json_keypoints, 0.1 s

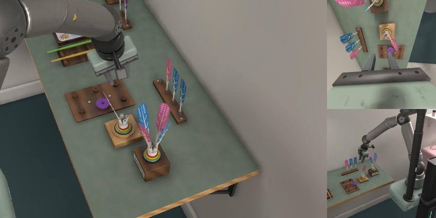R 475 277 1056, 19 17 -97, -98 -3 -19, 35. Camera 222 -488 1873, 30 58 -76, 92 -40 5
{"arm": {"points": [452.2, 255.9, 1171.9, 501.6, 277.4, 1061.2, 447.8, 276.0, 1050.5]}}

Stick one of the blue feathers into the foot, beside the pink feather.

{"arm": {"points": [512.7, 271.3, 1162.0, 556.1, 286.8, 1047.9, 501.7, 285.4, 1040.2]}}
